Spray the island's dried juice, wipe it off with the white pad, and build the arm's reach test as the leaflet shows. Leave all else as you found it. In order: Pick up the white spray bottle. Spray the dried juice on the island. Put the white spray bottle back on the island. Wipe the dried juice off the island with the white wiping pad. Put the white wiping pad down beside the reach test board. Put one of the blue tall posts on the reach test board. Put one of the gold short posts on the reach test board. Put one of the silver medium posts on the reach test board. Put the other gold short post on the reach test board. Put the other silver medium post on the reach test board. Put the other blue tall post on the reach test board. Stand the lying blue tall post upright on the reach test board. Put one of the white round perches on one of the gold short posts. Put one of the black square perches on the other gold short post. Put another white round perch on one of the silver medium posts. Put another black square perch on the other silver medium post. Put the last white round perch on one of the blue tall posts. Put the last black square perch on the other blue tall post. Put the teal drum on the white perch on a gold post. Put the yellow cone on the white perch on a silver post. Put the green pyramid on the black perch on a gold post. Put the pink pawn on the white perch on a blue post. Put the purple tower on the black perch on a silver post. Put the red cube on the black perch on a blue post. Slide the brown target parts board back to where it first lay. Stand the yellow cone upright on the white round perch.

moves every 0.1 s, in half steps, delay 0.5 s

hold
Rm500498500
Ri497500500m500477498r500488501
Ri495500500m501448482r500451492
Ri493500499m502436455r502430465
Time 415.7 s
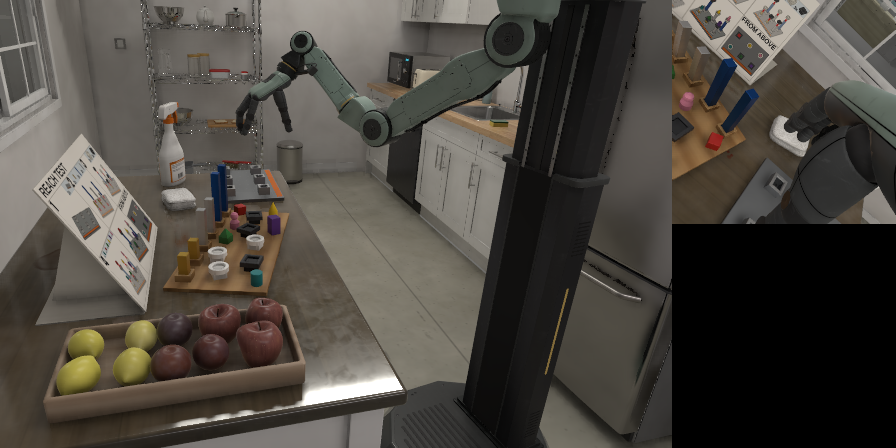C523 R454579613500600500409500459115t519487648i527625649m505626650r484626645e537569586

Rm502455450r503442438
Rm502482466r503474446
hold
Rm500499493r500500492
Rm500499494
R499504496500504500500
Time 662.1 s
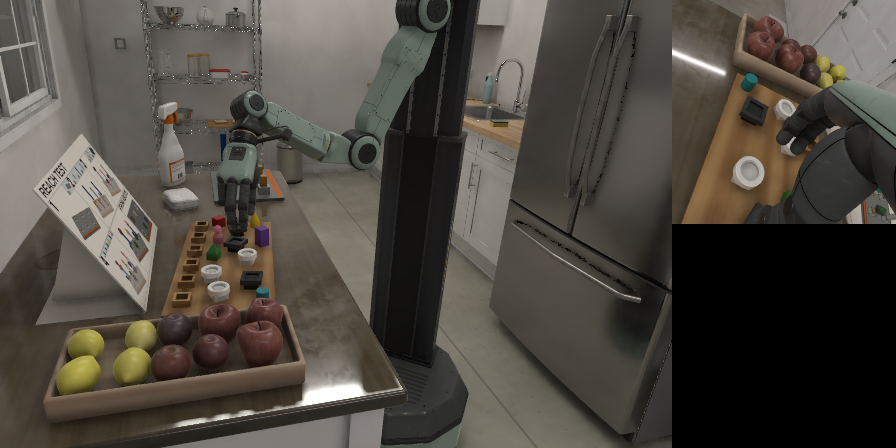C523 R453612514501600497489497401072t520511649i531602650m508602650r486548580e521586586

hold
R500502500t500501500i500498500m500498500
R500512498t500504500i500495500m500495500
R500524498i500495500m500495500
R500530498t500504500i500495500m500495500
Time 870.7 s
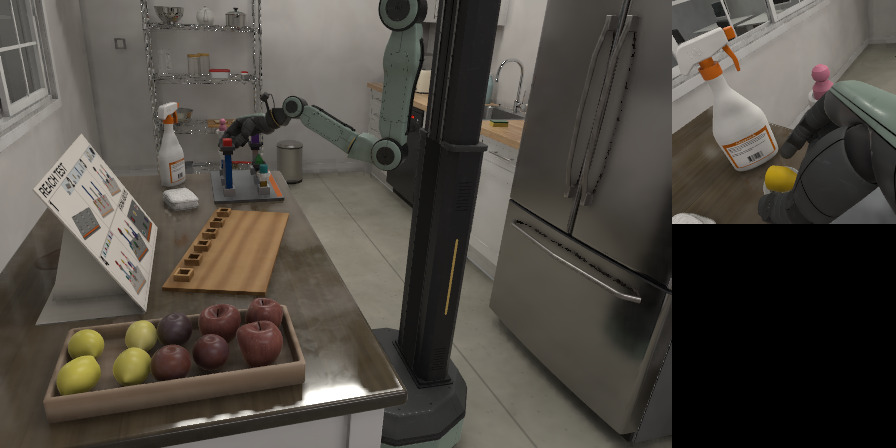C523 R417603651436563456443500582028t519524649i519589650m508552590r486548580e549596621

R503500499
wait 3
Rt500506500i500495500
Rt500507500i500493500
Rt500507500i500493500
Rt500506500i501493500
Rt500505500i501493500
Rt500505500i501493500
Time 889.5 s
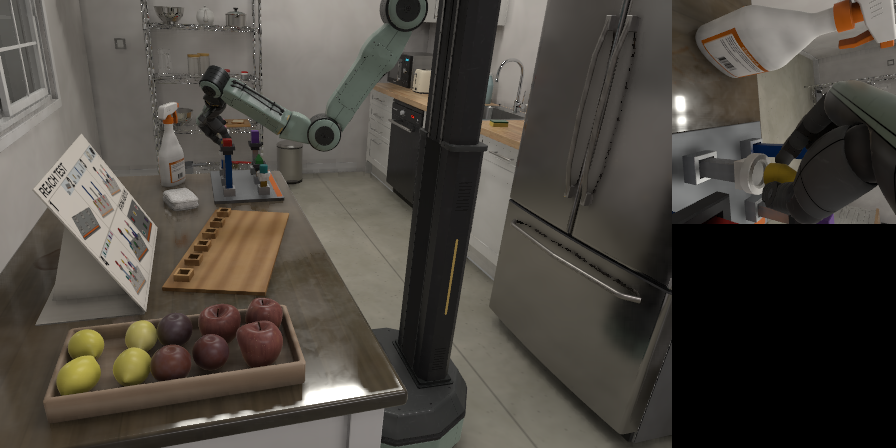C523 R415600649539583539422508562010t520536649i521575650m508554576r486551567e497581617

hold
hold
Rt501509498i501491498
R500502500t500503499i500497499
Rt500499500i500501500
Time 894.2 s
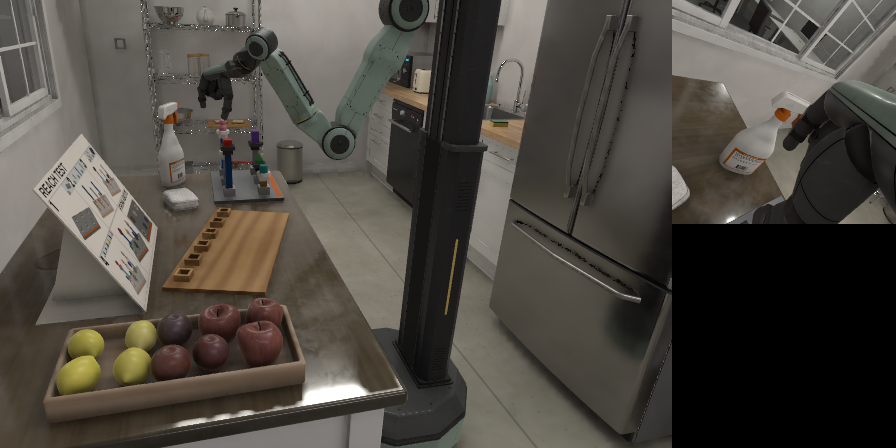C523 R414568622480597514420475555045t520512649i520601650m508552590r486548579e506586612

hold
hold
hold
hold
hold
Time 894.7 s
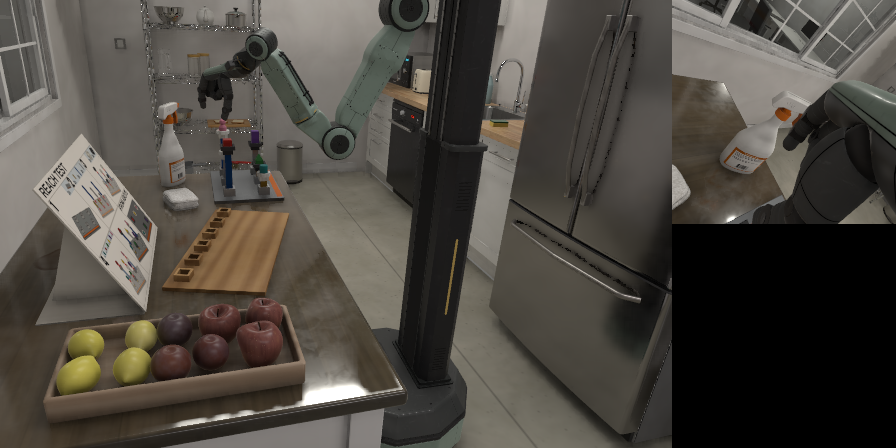C523 R414568622480597514420475555045t520512649i520601650m508552590r486548579e506586612

hold
hold
hold
hold
hold
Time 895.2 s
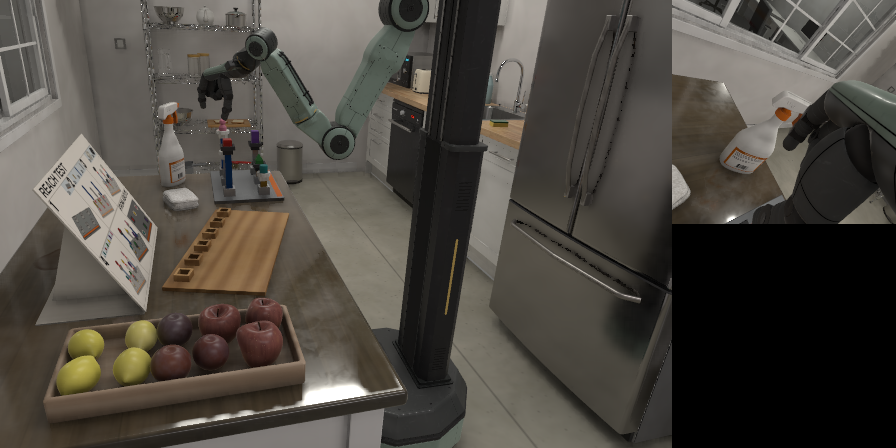C523 R414568622480597514420475555045t520512649i520601650m508552590r486548579e506586612

done
